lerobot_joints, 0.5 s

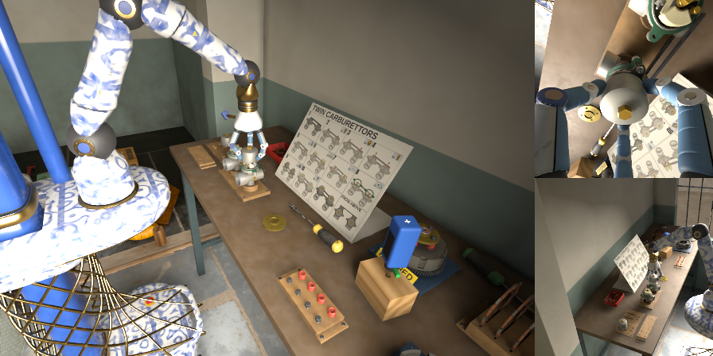R joints 23 20 16 108 -7 53 -2, 483 -69 985, 1 0 -100, 100 -2 1, 50, tips 0 -32 145, 29 17 146, -29 16 146. Torso joints 536. Base. Camera 102 -829 1410, 44 73 -52, 86 -50 2
{"j1.pos": 22.6, "j2.pos": 20.0, "j3.pos": 16.1, "j4.pos": 107.6, "j5.pos": -7.0, "j6.pos": 52.7, "j7.pos": -1.9, "grip.pos": 35, "thumb_x.pos": 0.0, "thumb_y.pos": -32.0, "thumb_z.pos": 145.2, "index_x.pos": 28.9, "index_y.pos": 16.8, "index_z.pos": 145.7, "middle_x.pos": -29.3, "middle_y.pos": 16.4, "middle_z.pos": 145.6, "t1.pos": 536.1, "forward.pos": 0.0, "left.pos": 0.0, "turn_left.pos": 0.0}

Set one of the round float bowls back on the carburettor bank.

{"j1.pos": 22.7, "j2.pos": 21.3, "j3.pos": 15.8, "j4.pos": 108.9, "j5.pos": -7.1, "j6.pos": 49.8, "j7.pos": -2.0, "grip.pos": 25, "thumb_x.pos": 0.0, "thumb_y.pos": -7.1, "thumb_z.pos": 134.3, "index_x.pos": -4.3, "index_y.pos": -1.2, "index_z.pos": 127.2, "middle_x.pos": 4.4, "middle_y.pos": -2.2, "middle_z.pos": 127.1, "t1.pos": 536.2, "forward.pos": -0.1, "left.pos": 0.2, "turn_left.pos": 0.0}
